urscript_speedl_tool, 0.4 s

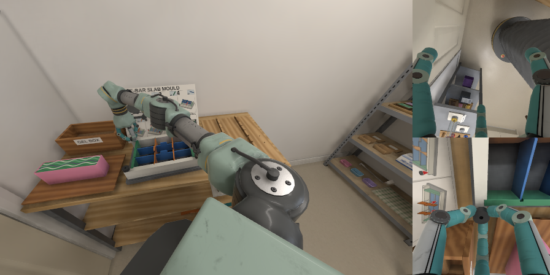R -376 461 536, 0 100 1, -28 1 -96, 20, tips 0 -18 146, 15 10 145, -14 12 146. L -403 250 -193, 0 100 0, 52 0 85, 142, tips 0 82 147, 71 -41 147, -71 -41 147. Base. Head -59 40. Camera 549, 0 65 76, 100 0 0

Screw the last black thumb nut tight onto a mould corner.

speedl(in_tool([-0.001, -0.001, -0.014, 0.00, 0.00, 0.00]), a=5) # right
rq_move(206) # right
set_thumb([0.000, -0.044, 0.018]) # right
set_index([0.062, 0.008, 0.026]) # right
set_middle([-0.042, 0.053, 0.028]) # right
speedl(in_tool([0.001, 0.000, 0.000, 0.00, 0.00, 0.00]), a=5) # left
rq_move(0) # left
set_thumb([0.000, 0.000, 0.000]) # left
set_index([0.000, 0.000, 0.000]) # left
set_middle([0.000, 0.000, 0.000]) # left
set_base([0.000, 0.000, 0.000])
set_head([0.00, 0.00])
